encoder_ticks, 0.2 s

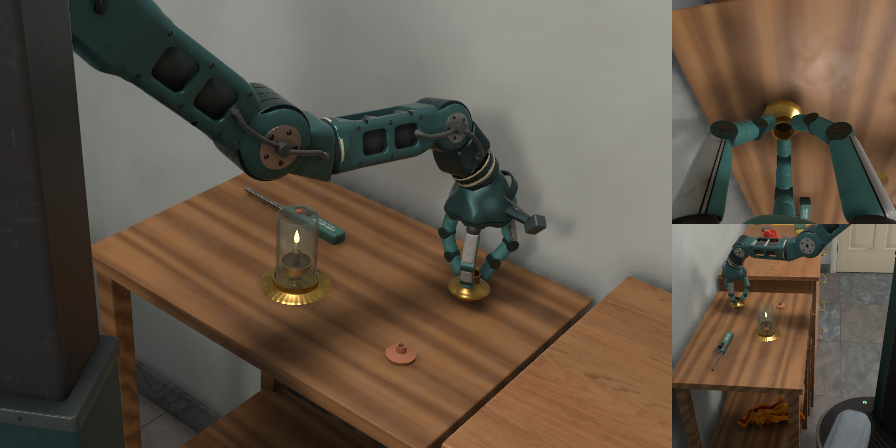R joints 49 39 48 -17 -50 -153, 435 -443 41, 0 0 -100, -36 93 0, 22, tips 0 -20 152, 16 9 152, -17 10 153. Torso joints 730. Base. Camera -752 -383 812, 85 10 -52, 14 -99 5
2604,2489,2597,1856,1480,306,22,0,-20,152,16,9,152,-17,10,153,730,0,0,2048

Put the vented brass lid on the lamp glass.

2600,2466,2715,1873,1388,278,7,0,-12,149,6,3,147,-7,4,148,730,0,0,2048
